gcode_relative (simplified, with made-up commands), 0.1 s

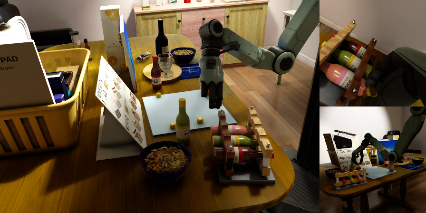R 637 -9 162, 0 0 -100, 60 80 0, 18, tips 20 37 149, 31 74 150, 8 76 150, -13 51 67. Base. Camera 1233 747 666, -39 -79 -47, -88 47 -6

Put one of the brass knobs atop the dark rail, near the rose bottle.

G91 G1 X-5.6 Y4.8 Z-0.5 A0.4 B0.0 C0.1 S3.4
